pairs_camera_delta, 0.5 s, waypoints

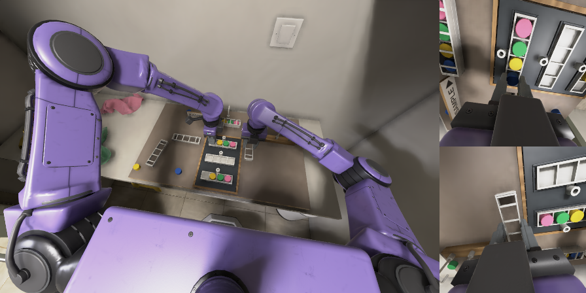R 136 -7 666, 0 52 86, -99 -13 7, 35. L -32 -35 683, 0 52 86, -17 84 -51, 26. Base. Head 9 59. Camera 628, 0 -51 -86

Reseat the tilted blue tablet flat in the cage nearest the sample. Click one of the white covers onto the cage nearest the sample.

R: position x=-3 y=-2 z=-1 rotation rx=+0.0 ry=+1.2 rz=+1.9 grip=-6 | L: position x=+0 y=+2 z=+4 rotation rx=-0.1 ry=+0.0 rz=+0.0 grip=+15 | base forward=+0 left=+0 turn_left=+0.0 | head pan=+0.0 tilt=-0.1
